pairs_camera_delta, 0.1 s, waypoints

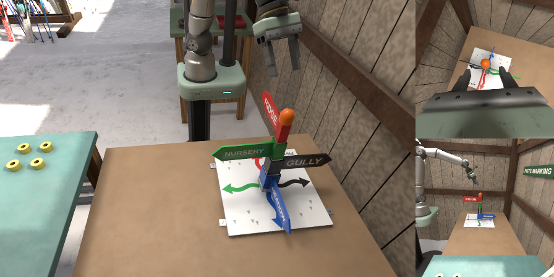R 195 -176 612, 26 94 23, -87 33 -36, 66. Base. Camera 740, 1 -73 -69

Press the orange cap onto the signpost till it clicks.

done
